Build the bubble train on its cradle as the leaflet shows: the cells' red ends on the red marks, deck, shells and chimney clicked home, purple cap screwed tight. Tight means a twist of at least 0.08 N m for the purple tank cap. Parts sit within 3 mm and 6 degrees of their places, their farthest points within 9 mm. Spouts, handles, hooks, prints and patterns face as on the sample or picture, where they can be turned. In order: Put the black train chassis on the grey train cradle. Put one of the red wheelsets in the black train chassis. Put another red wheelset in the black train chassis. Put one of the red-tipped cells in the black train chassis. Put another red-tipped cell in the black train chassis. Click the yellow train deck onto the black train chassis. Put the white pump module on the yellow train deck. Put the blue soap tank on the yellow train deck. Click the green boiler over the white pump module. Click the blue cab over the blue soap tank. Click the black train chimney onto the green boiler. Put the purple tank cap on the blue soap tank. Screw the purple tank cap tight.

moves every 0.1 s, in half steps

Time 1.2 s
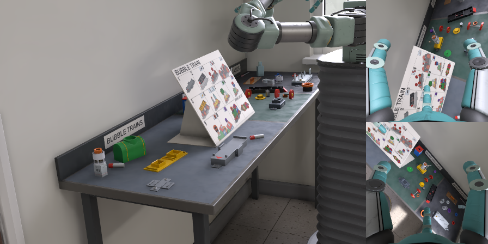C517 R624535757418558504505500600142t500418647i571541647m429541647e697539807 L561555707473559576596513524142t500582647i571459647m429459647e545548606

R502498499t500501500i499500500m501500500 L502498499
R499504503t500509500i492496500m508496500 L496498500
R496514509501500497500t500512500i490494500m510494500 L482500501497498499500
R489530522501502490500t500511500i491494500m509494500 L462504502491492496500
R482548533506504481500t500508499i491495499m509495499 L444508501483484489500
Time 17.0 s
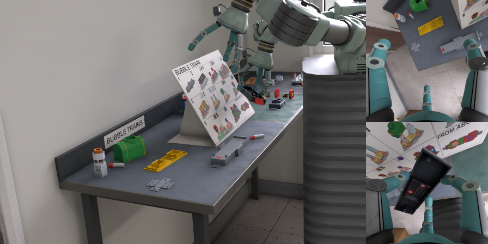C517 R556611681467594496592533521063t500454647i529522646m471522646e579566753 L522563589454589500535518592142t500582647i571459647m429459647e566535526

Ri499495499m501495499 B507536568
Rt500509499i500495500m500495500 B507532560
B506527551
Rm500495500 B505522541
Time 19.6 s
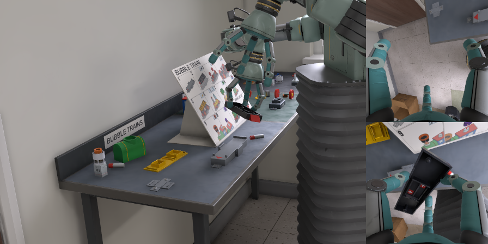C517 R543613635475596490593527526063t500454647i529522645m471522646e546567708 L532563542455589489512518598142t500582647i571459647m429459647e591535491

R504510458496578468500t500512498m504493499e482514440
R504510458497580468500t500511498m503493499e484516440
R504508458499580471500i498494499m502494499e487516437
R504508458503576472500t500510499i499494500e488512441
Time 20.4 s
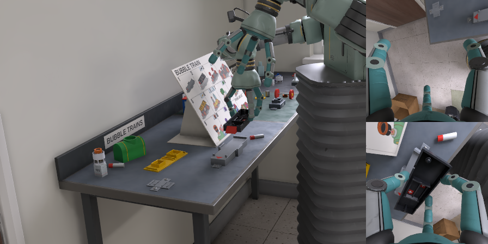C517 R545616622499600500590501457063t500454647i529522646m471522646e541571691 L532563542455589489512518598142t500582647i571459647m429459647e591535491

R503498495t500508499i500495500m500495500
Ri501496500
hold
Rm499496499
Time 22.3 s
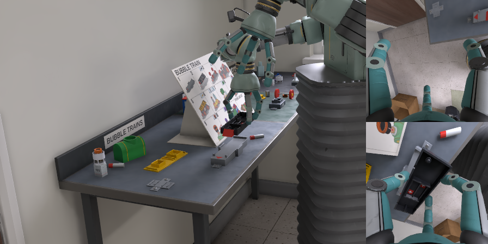C517 R542619621496600500589504455063t500454647i529522646m470522646e541572690 L532563542455589489512518598142t500582647i571459647m429459647e591535491

R460552488500502527500e498496491
R464552489498502524500e498492493
R477548494498500518500e499494496
R488544497e500498500
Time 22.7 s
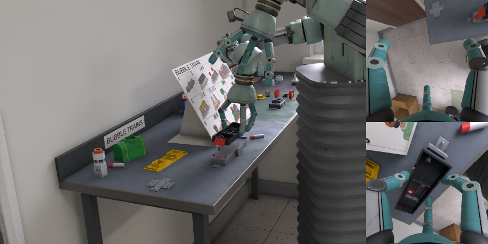C517 R536627619483599500587515454063t500454647i529522646m470522646e541571689 L532563542455589489512518598142t500582647i571459647m429459647e591535491

R496536501
R500528502500500502500
R503518505
R505510505
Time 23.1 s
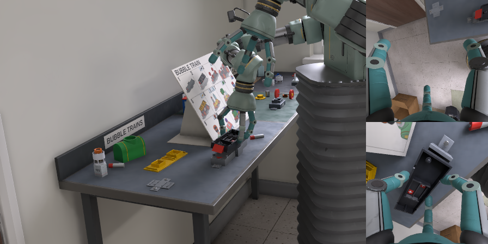C517 R535632619481598499587517454063t500454647i529522646m470522646e541572689 L532563542455589489512518598142t500582647i571459647m429459647e591535491

R506504508
R506500508502500500500
R505500505504500499500
R503500503505500497500
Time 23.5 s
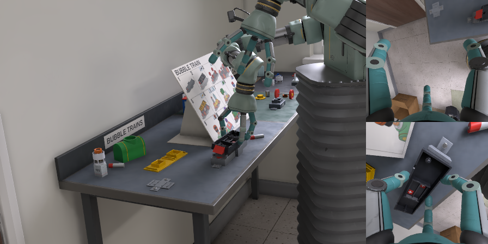C517 R536634619481598500587517454063t500454647i529522646m470522646e541572689 L532563542455589489512518598142t500582647i571459647m429459647e591535491

R502502500507500496500i500495499m500495499
R502502500507500496500t500509499m501495499
R504500499
R507500498503500497500t500510498i498494499m502494499
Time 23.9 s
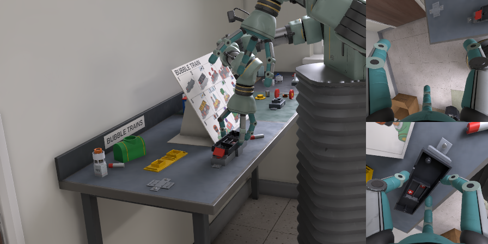C517 R536634619483598504588517455063t500454647i529522645m470522646e541571687 L532563542455589489512518598142t500582647i571459647m429459647e591535491

R507500498499500494500t500511498m503494499
R504500499496500491500i497493499m504493499
R502500500495500488500
R500500502493500486500m503494499
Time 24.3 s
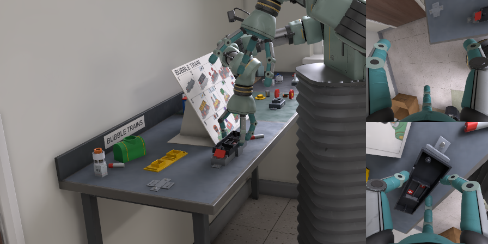C517 R536635619487599503588513455062t500454647i528521645m471521646e541572687 L532563542455589489512518598142t500582647i571459647m429459647e591535491

R499500504491500485500
R497500503491500485500i498495499m502495499
R497500503493500488500
R497500503495500488500
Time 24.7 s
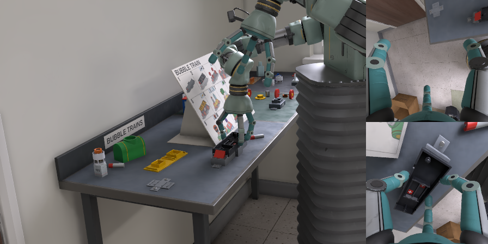C517 R536635619495600499589504454062t500454647i528521645m471521646e542574690 L532563542455589489512518598142t500582647i571459647m429459647e591535491

R497500503
hold
hold
hold
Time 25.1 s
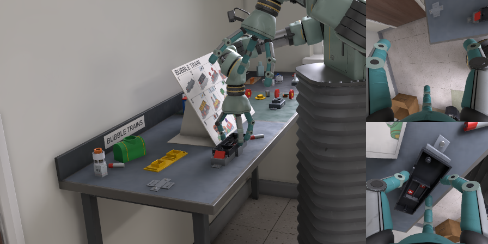C517 R535635619498600498589500454062t500454647i529521645m471522646e542575690 L532563542455589489512518598142t500582647i571459647m429459647e591535491

Rt500510499i498495500m502495500
R501500502t500504500i505499501m495499501
Rt500493501i516505502m484505502
R501498502t500486500i522509501m478509501
R501496502t500486500i521508500m479508500
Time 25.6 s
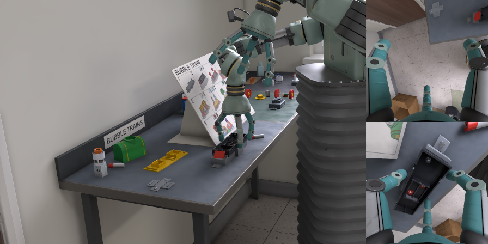C517 R535636619498600498589501454091t500444647i545527647m455528648e542575690 L532563542455589489512518598142t500582647i571459647m429459647e591535491

R501490502i512505499m489505499
R501478502t500497499i504502499
R502464500
R504444501
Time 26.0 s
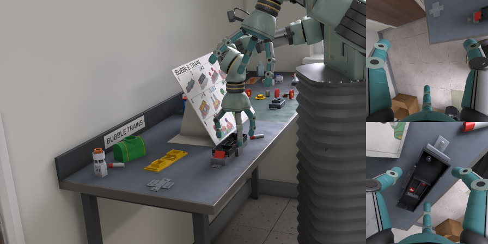C517 R535632619498600498589501454105t500439646i552530646m448531647e542574690 L532563542455589489512518598142t500582647i571459647m429459647e591535491

R506426508500500502500
R518414537496502509500
R529410573492506517500
R543416609487512526500
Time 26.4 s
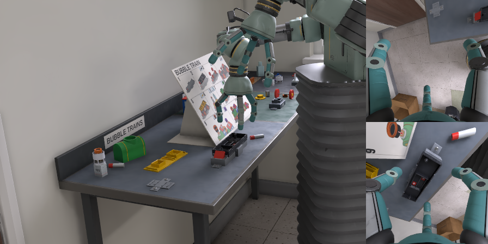C517 R538620625493600495588504453105t500439646i552530646m448531647e542566696 L532563542455589489512518598142t500582647i571459647m429459647e591535491

R552420632486520532500
R555428645489528526500
R552430649495534513500
R549436650501540496500
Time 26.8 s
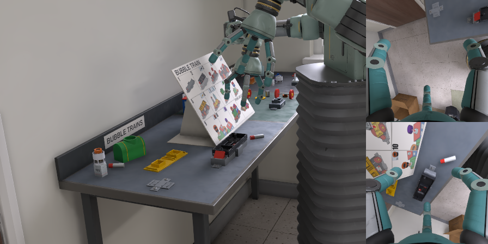C517 R545608647479597492579512440105t500439646i552530646m448531647e549560718 L533563542455589489512518598142t500582647i571459647m429459647e591535491

R547438652504546483500
R545442653506550477500
R542444657504550476500
R539446658504550483500
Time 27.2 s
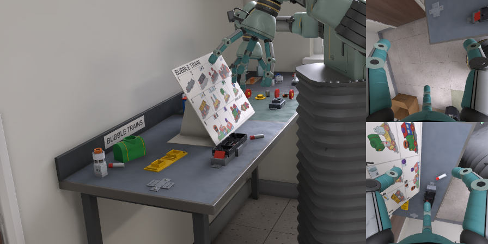C517 R552599672488599498561506421105t500439646i552530646m448531647e563555738 L532563542455589489512518598142t500582647i571459647m429459647e591535491

R539448658503552488500
R539450660503552495500
R537454659506552501500
R534458661508552508500
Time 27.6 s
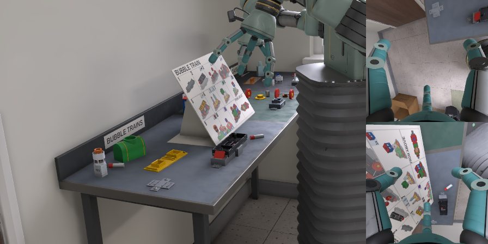C517 R557592697491600503537506407105t500439646i552530646m448531647e586551756 L532563542455589489512518598142t500582647i571459647m429459647e591535491

R533462660511552515500
R530466662514552520500
R528468661517552525500
R526474663518550527500
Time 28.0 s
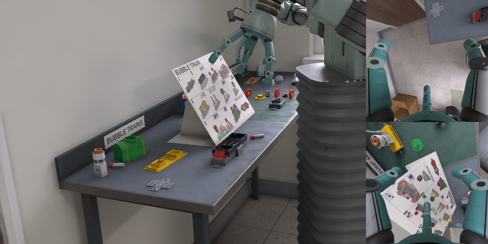C517 R561587723482598513509515401105t500439646i552530646m448531647e611550766 L532563542455589489512518598142t500582647i571459647m429459647e591535491

R523478664519550530500
R519484665519550530500
R517490665518550527500e613522503
R513498666516550527500e600522496
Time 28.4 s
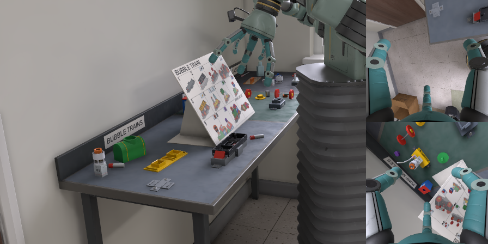C517 R563584749473592528479523405105t500439646i552530646m448531647e633553768 L532563542455589489512518598142t500582647i571459647m429459647e591535491

R510508667513550524500e580524493 Le498504500
R506520666508550518500e560522492
R503532663500548510500e532518496
R500552657487546495500
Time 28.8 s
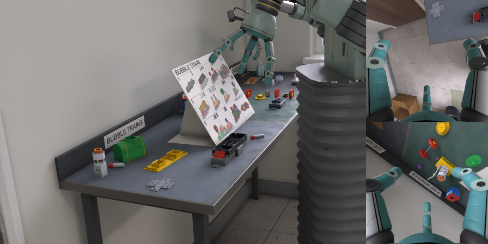C517 R564588776474589537453522415105t500439646i552530646m448531647e644557767 L532563542455589489512518598142t500582647i571459647m429459647e590535491

R497572647474542481500
R493594628463536466500
R491608603458528461500
R492612572462520462500
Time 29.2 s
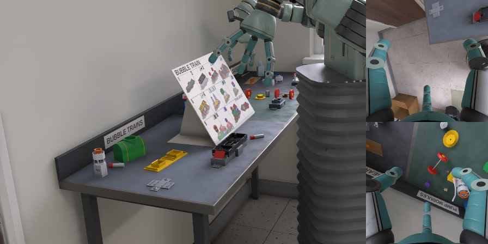C517 R564603796496597522440516421105t500439646i552530646m448531647e636556768 L532563542455589489512518598142t500582647i571459647m429459647e590535491

R495604546470514470500
R497584522482508481500
R500562508
R500536502497502497500
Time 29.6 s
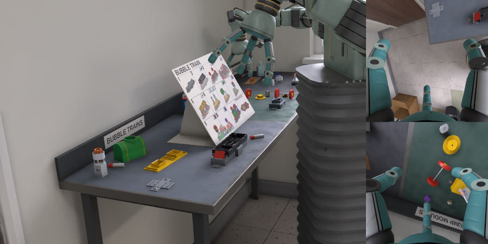C517 R563617800508599511438514423105t500439646i552530646m448531647e625556768 L532563542455589489512519598142t500582647i571459647m429459647e590535491

hold
R500504498
hold
hold
hold
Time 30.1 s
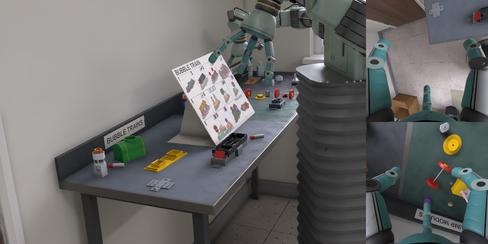C517 R563618800508599511438514423105t500439646i552530646m448531647e624556768 L532563542455589489512519598142t500582647i571459647m429459647e590535491

hold
hold
R503496497
R501494494
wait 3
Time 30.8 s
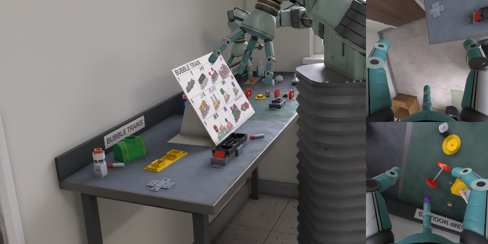C517 R563618799508599511438514423105t500439646i552530646m448531647e624556768 L532563542455589489512519598142t500582647i571459647m429459647e590535491

hold
R505506495
R508518492
R508534492500500498500
R507546496
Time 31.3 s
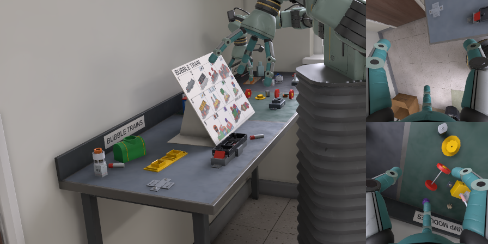C517 R564622799509599511438514423105t500439646i552530646m448531647e625556768 L532563542455589489512519598142t500582647i571459647m429459647e590535491

R505556497
R502560499
R500560498
R502556499
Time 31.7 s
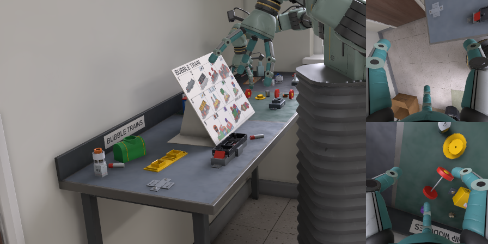C517 R564631799509599511438514423105t500439646i552530646m448531647e623557767 L532563542455589489512519598142t500582647i571459647m429459647e590535491

R502548499
R502536499
R502522499
hold
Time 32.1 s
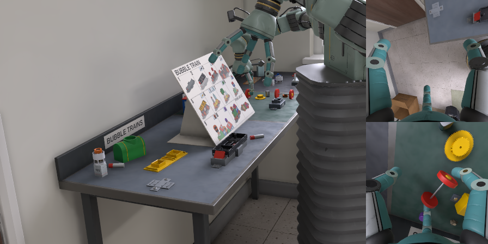C517 R564637799509599511438514423105t500439646i552530646m448531647e621557767 L532563542455589489512519598142t500582647i571459647m429459647e590535491

hold
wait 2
R502498499t500508500i492495500m507496500
Ri490494500m510494500
Ri495497500
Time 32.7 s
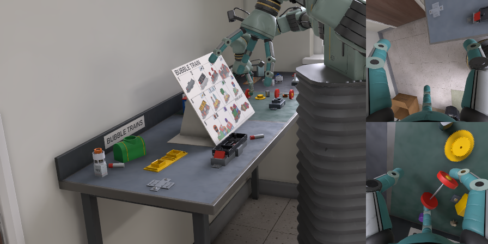C517 R564638799509599511438514423093t500445646i546527646m453528647e621557767 L532563542455589489512519598142t500582647i571459647m429459647e590535491

Rt500507500i496497500m504497500
Rt500498501i496498500
Rt500502500i489494499m510495499
R500484498t500508499i481490497m518491497
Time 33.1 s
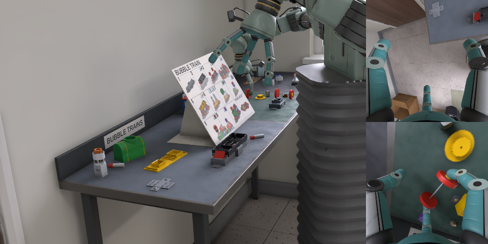C517 R564638799509599511438514423088t500447647i545525646m455525647e621557767 L532563542455589489512519598142t500582647i571459647m429459647e590535491

R500468498t500514499i477488496m523488496
R502442499
R503420497501498502500t500496501i500504501m502503501
R504392493506496508500m503507501
